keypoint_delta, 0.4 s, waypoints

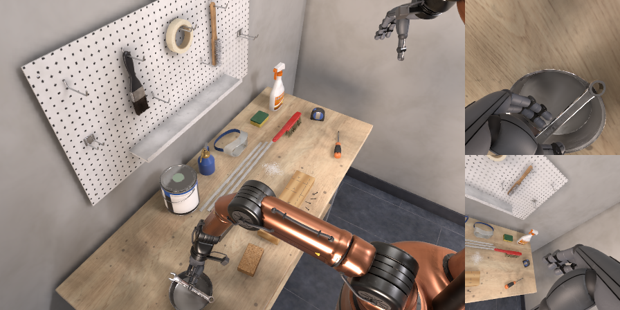R 362 392 730, 0 100 0, -19 0 98, 81, tips 13 -10 103, 18 89 104, 3 90 105, -11 90 102. L -148 1117 471, -36 48 -80, 8 -84 -54, 29, tips 12 -18 104, 20 -60 106, 5 -60 105, -8 -34 55. Camera 1190, -1 72 69, 100 1 0

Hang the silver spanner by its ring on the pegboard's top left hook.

R500500500 L501500500500504503500497498t501498500i499502500m500501500r500500499
